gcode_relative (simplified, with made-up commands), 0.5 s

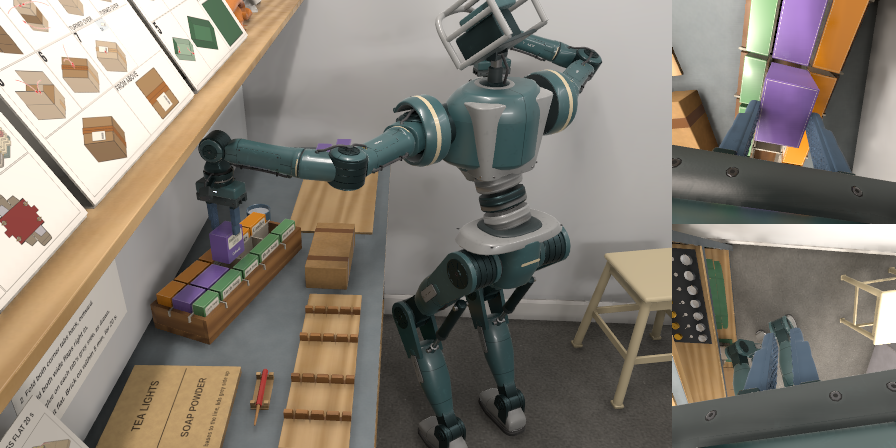R 369 -274 250, 1 -1 -100, -27 -96 1, 15. L 81 742 181, 0 0 -100, 79 62 0, 49. Base. Camera -1243 1093 943, 78 -38 -49, -45 -89 -3

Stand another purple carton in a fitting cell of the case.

T2 G91 G1 X2.0 Y-1.2 Z-27.3 A-0.2 B0.5 C-0.5 S40.5
